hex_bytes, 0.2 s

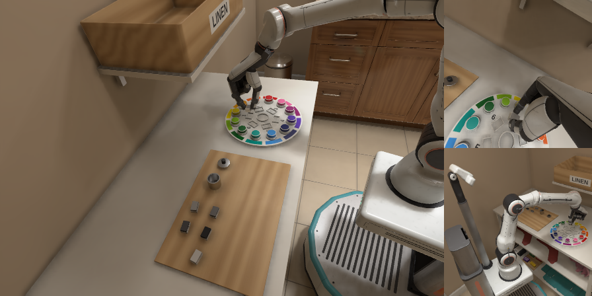R 32 561 745, 10 98 -19, -92 17 35, 6, tips 21 46 176, 23 81 178, 9 64 89, -14 61 80, -31 60 72. Camera 1438, -8 72 69, 99 11 0

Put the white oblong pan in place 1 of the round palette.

76F8148777FD8137F8FFF800800800800800800800800800800800800800800800
